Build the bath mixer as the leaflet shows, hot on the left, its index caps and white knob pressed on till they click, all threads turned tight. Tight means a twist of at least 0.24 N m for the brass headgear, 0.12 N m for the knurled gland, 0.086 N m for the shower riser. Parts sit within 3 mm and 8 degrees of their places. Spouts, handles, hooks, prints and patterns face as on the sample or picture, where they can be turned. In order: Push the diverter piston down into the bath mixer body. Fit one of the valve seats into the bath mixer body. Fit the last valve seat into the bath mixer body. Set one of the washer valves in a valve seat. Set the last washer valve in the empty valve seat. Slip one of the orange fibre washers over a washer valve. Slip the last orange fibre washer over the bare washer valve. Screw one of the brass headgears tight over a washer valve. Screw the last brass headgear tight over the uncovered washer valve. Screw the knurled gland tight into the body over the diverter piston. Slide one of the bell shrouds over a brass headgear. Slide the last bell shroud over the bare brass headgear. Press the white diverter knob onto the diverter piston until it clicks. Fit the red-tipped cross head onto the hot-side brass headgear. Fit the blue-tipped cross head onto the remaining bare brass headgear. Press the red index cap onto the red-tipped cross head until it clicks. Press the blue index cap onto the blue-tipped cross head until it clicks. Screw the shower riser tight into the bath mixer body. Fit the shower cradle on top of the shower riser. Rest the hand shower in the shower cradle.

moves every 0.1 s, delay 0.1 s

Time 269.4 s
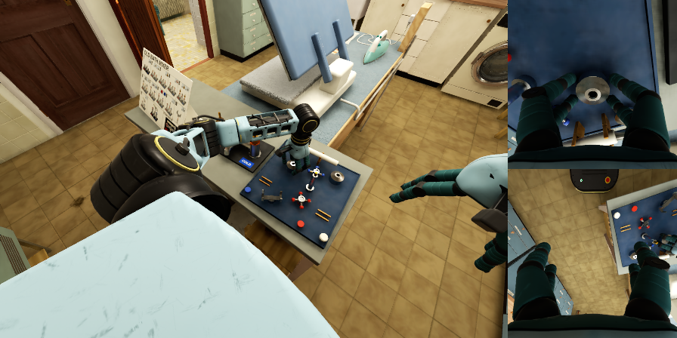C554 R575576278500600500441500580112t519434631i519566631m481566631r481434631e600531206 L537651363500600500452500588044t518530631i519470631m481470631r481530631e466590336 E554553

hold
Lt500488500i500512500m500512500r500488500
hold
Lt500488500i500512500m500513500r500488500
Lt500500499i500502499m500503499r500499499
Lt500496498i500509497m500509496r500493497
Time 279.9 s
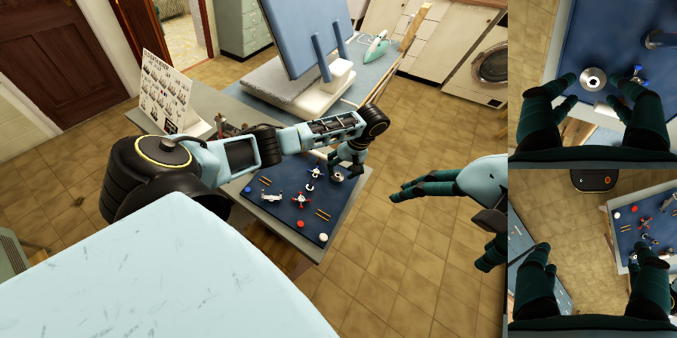C554 R575576278500600500441500580112t519434631i519566631m481566631r481434631e600531206 L576642350500600500403500523044t519530631i519470631m481470631r481530631e503588326 E554553

hold
hold
hold
L498499500
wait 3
L499506499
L499513500
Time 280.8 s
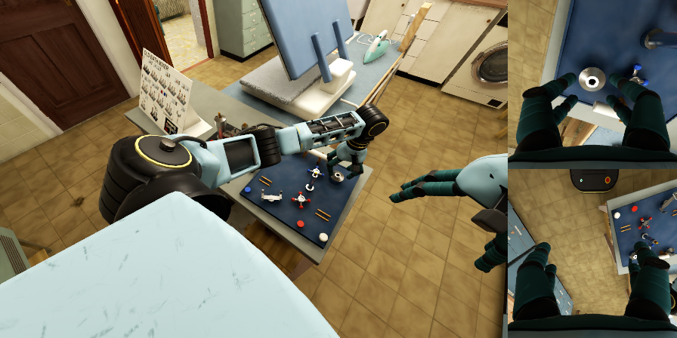C554 R575576278500600500441500580112t519434631i519566631m481566631r481434631e600531206 L576642350500600500403500523044t519530631i519470631m481470631r481530631e503588326 E554553

L498519500
L499520500
L499517499
L499513499
hold
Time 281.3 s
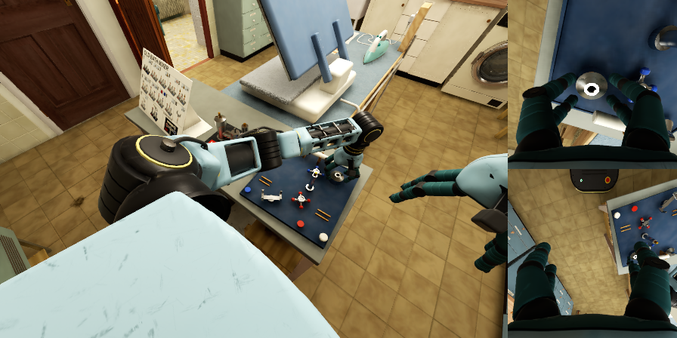C554 R575576278500600500441500580112t519434631i519566631m481566631r481434631e600531206 L576649351500600500403500523044t519530631i519470631m481470631r481530631e503589325 E554553

L499503498
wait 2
L499499499
hold
Lt500488500i500513500m500512500r500488500
hold
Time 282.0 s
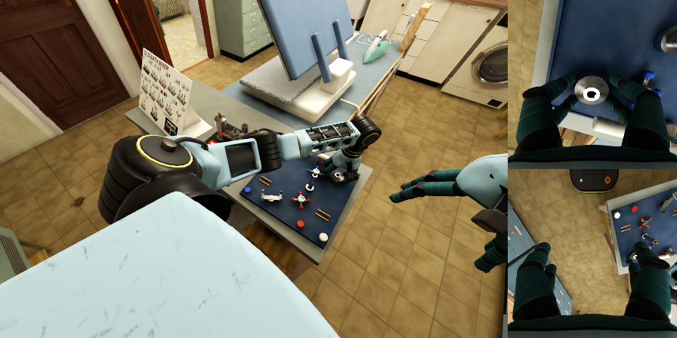C554 R575576278500600500441500580112t519434631i519566631m481566631r481434631e600531206 L576651350500600500403500523044t519530631i519470631m481470631r481530631e503590324 E554553

Lt500488500i500513500m500512500r500487500
Lt500499499i500504498m500501499r500498499
Lt500496498i500510496m500506498r500493497
Lt500493497i500514494m500511496r500489495
Lm500510497r500489496
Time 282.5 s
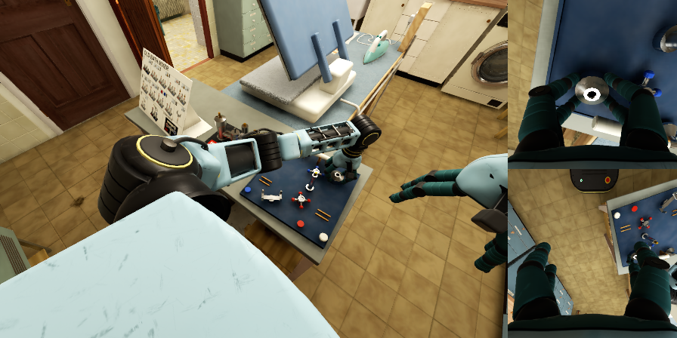C554 R575576278500600500441500580112t519434631i519566631m481566631r481434631e600531206 L576651350500600500403500523030t519523631i519476632m481477631r481523631e503590324 E554553

Li500513496
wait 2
L499493499
L498486500
L493478502
L486473504
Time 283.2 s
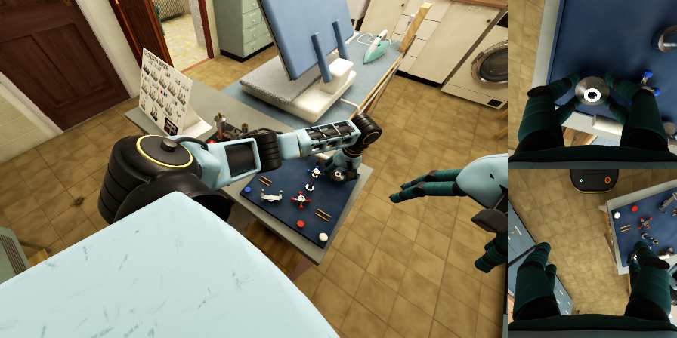C554 R575576278500600500441500580112t519434631i519566631m481566631r481434631e600531206 L576649350500600500403500523029t519522631i519477631m481478631r481522631e503590325 E554553

L476470509t499492498i500514496m500510497r500488497e477496517
L466468513t499491497i500516495m500512496r500486495
L456468517t499490497i500517495m500514496r500485495
L449469519
L445471521t500490497i500517494
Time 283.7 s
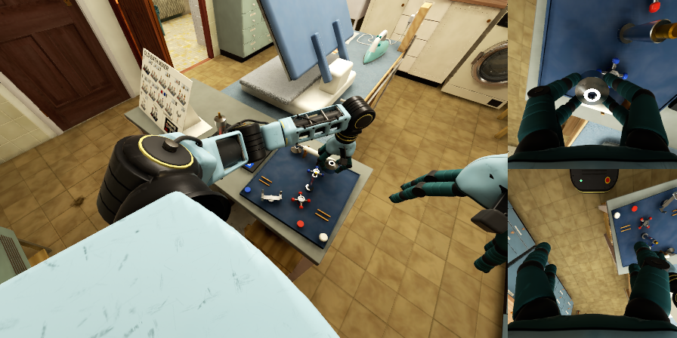C554 R575576278500600500441500580112t519434631i519566631m481566631r481434631e600531206 L563636355501600500403501523029t519522631i519477631m481478631r481522631e488589333 E554553

L443473522m500514495
L442474523
L442475523
L442476523
L441477523
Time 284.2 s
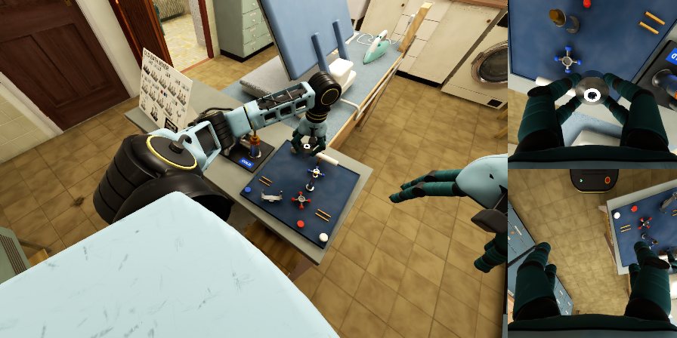C554 R575576278500600500441500580112t519434631i519566631m481566631r481434631e600531206 L540625365501600500403501523029t519522631i519477631m481478630r481522631e467585339 E554553

L441478523
L441479523
L443481522
L446483521
L452486519
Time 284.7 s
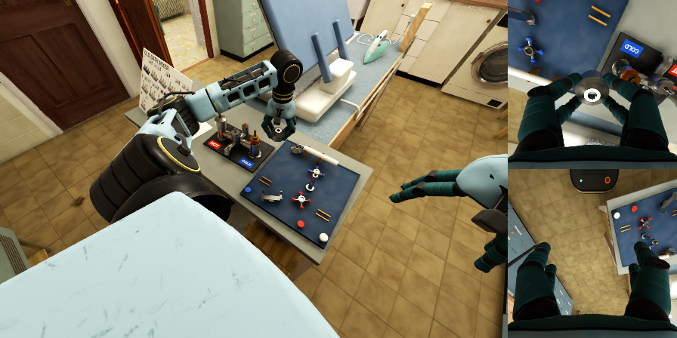C554 R575576278500600500441500580112t519434631i519566631m481566631r481434631e601532206 L516617375501600500403501523029t519522631i519477631m481478630r481522631e447574340 E554553

L459489515
L469493511
L478496507
L487498504
hold
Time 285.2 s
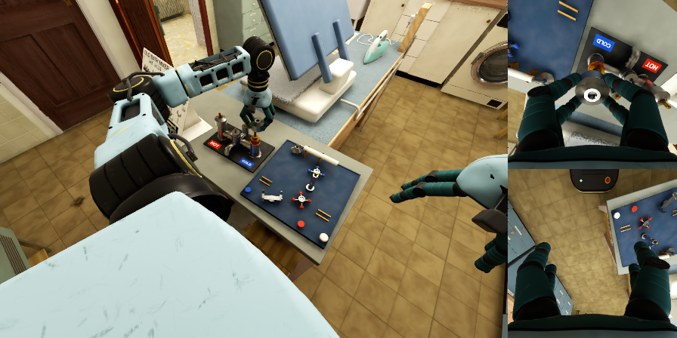C554 R576576278500600500441500580112t519434631i519566631m481566631r481434631e601532206 L502614381501600500403501523029t519522631i519477631m481478630r481522631e438564338 E554553

hold
hold
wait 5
L499499497
hold
hold
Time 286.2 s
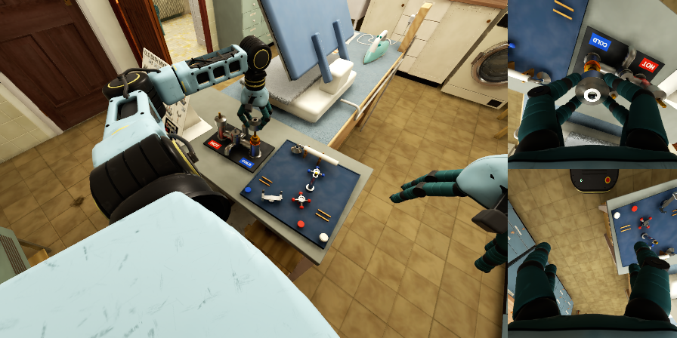C554 R576576278500600500441500580112t519434631i519566631m481566631r481434631e601532206 L501614382500600500403500523029t519522631i519477631m481478630r481522631e437564338 E554553

hold
L499509498
L499520498
L499530497
L500534497
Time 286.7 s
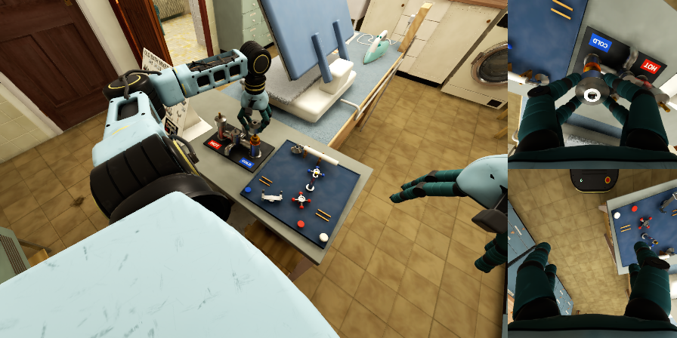C554 R576576278500600500441500580112t519434631i519566631m481566631r481434631e601532206 L501620381500600500403500523029t519522631i519477631m481478630r481522631e437565338 E554553

L500532498
L500527498
L499520498
L499514498
hold
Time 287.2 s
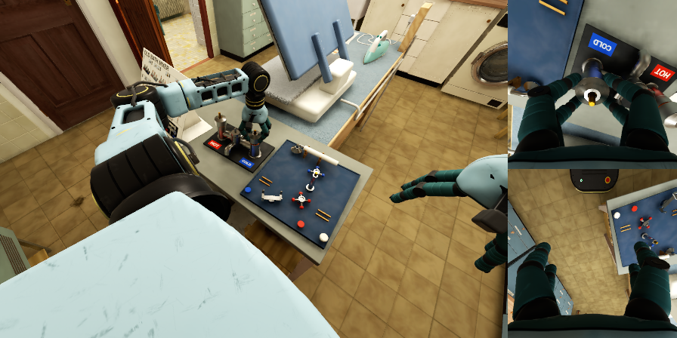C554 R576576278500600500441500580112t519434631i519566631m481566631r481434631e601532206 L501631381500600500403500523029t519522631i519477631m481478630r481522631e438570337 E554553

Lt500492498i500514496m500511497r500488497
L499500498t500493498i500512497m500508498r500490497
hold
Li500513496m500509497r500489497
Lt499492497i500515495m500512496r500487496
Lt500496499i500508498m500506498r500494498
Lt500500501i500499500m500500501r500501500
Lt500502500i500498500m500498500r500502500
Lt500504500i500496500m500496500r500504500
Lt500507500i500494500m500493500r500507500
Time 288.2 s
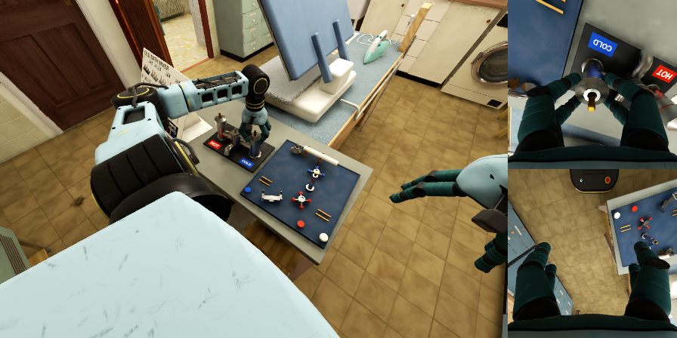C554 R575576278500600500441500580112t519434631i519566631m481566631r481434631e601532206 L501632381500600500403500523032t519523631i519475631m481476631r481524631e438570337 E554553

Li500494500m500493500r500507500
Li500496500m500496500r500504500
Li500499500
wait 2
L500492499
L500485498
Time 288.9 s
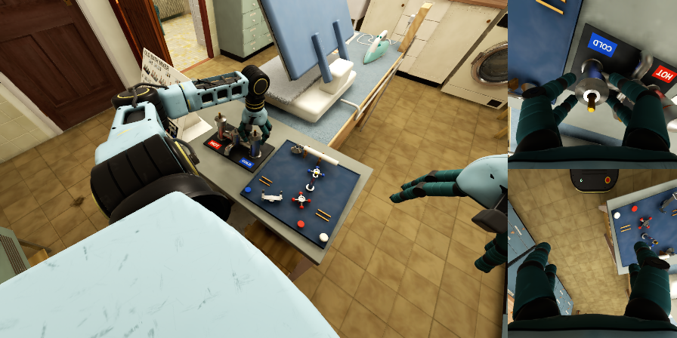C554 R576576278500600500441500580112t519434631i519566631m481566631r481434631e601532206 L501632381500600500403500523044t519530631i519470631m481470631r481530631e438570337 E554553

L500479498
L499478498
L499483498
hold
L499496499
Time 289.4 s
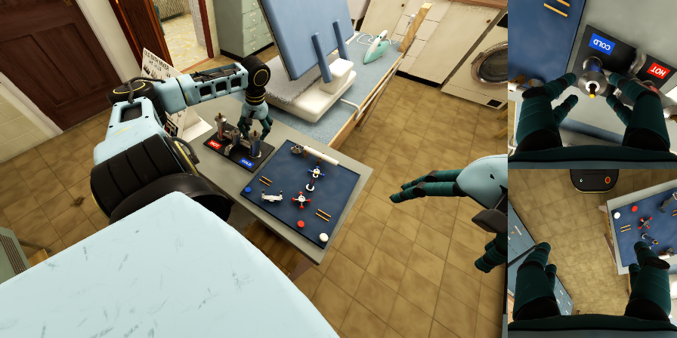C554 R576576278500600500441500580112t519434631i519566631m481566631r481434631e601532206 L501625381500600500403500523044t519530631i519470631m481470631r481530631e437567338 E554553

hold
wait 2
Lt500502501i500498501m500498501r500502501
Lt500511502i500489502m500489502r500511502
Lt500523502i500477502m500477502r500523502
Lt500528500i500469500m500469500r500531500
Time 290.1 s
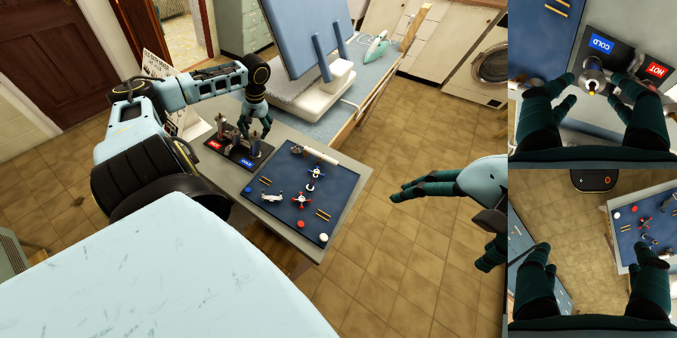C554 R576576278500600500441500580112t519434631i519566631m481566631r481434631e601532206 L501624381500600500403500523063t519540633i519461633m481461633r481539633e437567338 E554553

Lt500526498i500473498m500473498r500528498
hold
hold
Lr500503499
hold
L500497497t499488500i500511500m500512500r500488500
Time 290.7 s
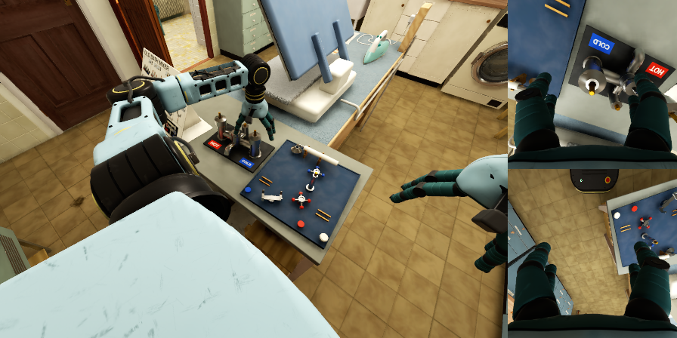C554 R576576278500600500441500580112t519434631i519566631m481566631r481434631e601532206 L501624381500600500403500523112t519566631i519435631m481435631r481566631e437567338 E554553

L501493495
L504492491i500511500m500512500r500488500
L507494486t500490499i500510499m500511499r500489499
L511497481t500489499i500510499m500511497r500489499
L513500477t500489496i500510497m500512493r500489495
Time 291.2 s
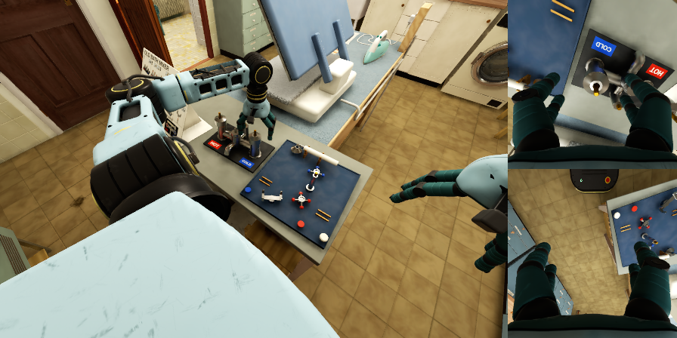C554 R576576278500600500441500580112t519434631i519566631m481566631r481434631e601532206 L502622379500600500403500523086t518551631i519449631m481450631r481551631e437566338 E554553

L516503473t500487487i500511489m500515486r500487487
L518505469t500484482i500515484m500516483r500483482
L521507466t500486485i500515484m500513486r500486485
L522508464t500490489i500513487m500509489r500489488
L523509463t500491494i500509491m500509494r500491493
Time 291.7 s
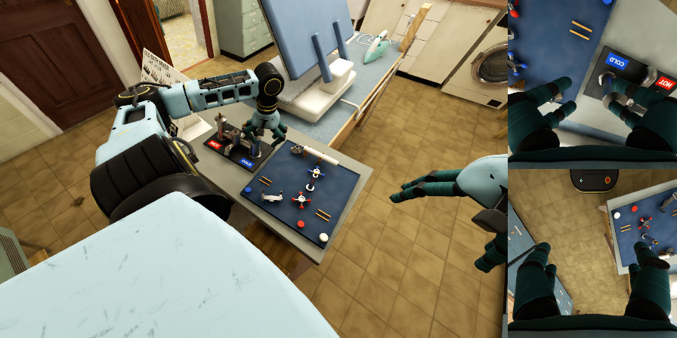C554 R576576278500600500441500580112t519434631i519566631m481566631r481434631e601532206 L511625366500600500403500523041t518528612i519470615m481472613r481528613e440572337 E554553

L523509462t500496497i500508494r500493495
L524510462t500499499i500503498m500503499r500497499
L523510462t500498500i500502499m500501499r500499499
L523511462t500498499i500502499m500502499r500498499
L523511462t500496498i500505497m500505497r500495497
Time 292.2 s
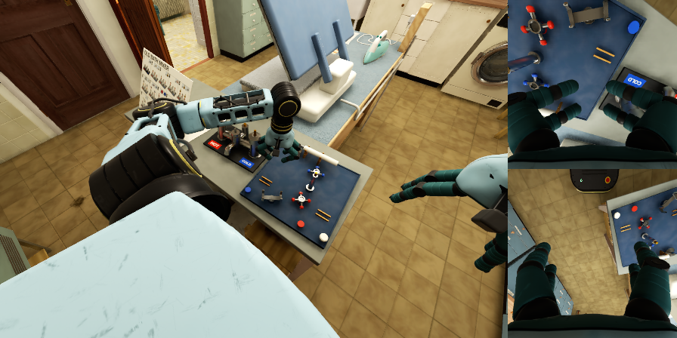C554 R575576278500600500441500580112t519434631i519566631m481566631r481434631e601531206 L521630350500600500403500523030t518522609i519477610m481478609r481523609e446581336 E554553

L524511462t500499500i500502500m500501500r500499500
L524511462i500501500
L524511463
L523512463
L523512462
